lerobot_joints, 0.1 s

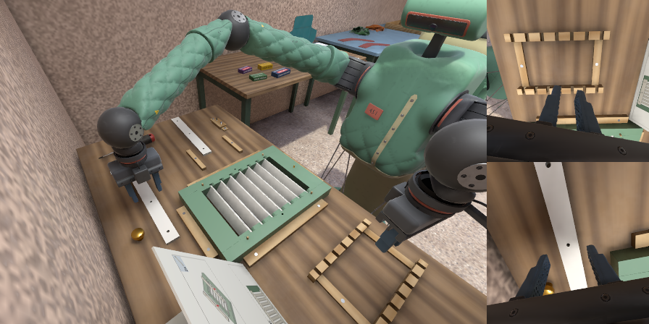R joints 113 21 -125 66 -59 76 -61, 989 -155 56, 0 0 -100, -100 -10 0, 56. L joints 114 61 -97 119 106 -96 139, 642 297 158, 0 0 -100, 99 -16 0, 22. Torso joints 465. Camera 990 320 532, -42 -62 -67, -84 54 3
{"right_j1.pos": 112.6, "right_j2.pos": 20.8, "right_j3.pos": -125.3, "right_j4.pos": 65.6, "right_j5.pos": -59.3, "right_j6.pos": 75.6, "right_j7.pos": -61.3, "right_grip.pos": 51, "left_j1.pos": 113.8, "left_j2.pos": 61.2, "left_j3.pos": -97.3, "left_j4.pos": 119.4, "left_j5.pos": 106.3, "left_j6.pos": -95.9, "left_j7.pos": 139.1, "left_grip.pos": 20, "t1.pos": 464.7}

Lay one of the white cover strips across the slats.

{"right_j1.pos": 111.2, "right_j2.pos": 21.1, "right_j3.pos": -125.5, "right_j4.pos": 66.1, "right_j5.pos": -60.2, "right_j6.pos": 74.2, "right_j7.pos": -60.9, "right_grip.pos": 51, "left_j1.pos": 113.8, "left_j2.pos": 61.2, "left_j3.pos": -97.3, "left_j4.pos": 119.3, "left_j5.pos": 106.3, "left_j6.pos": -95.9, "left_j7.pos": 139.1, "left_grip.pos": 20, "t1.pos": 464.7}
